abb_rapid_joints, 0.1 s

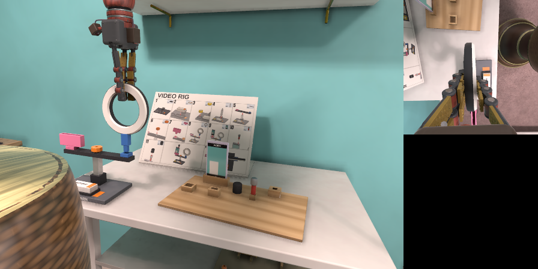R joints -2 -5 32 106 -1 46 95, 492 14 1085, 2 -2 -100, -100 3 -2, 16. Torso joints 279. Camera -148 -388 1142, 94 27 -22, 28 -96 3
MoveAbsJ [-2.2,-4.6,31.5,105.7,-1.3,46.2,94.9], vmax, fine, tool0;
g_MoveTo 16.1;
Set_torso [279.1];

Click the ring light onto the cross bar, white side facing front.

MoveAbsJ [-2.2,-4.5,31.7,105.7,-1.3,45.9,94.9], vmax, fine, tool0;
g_MoveTo 6.8;
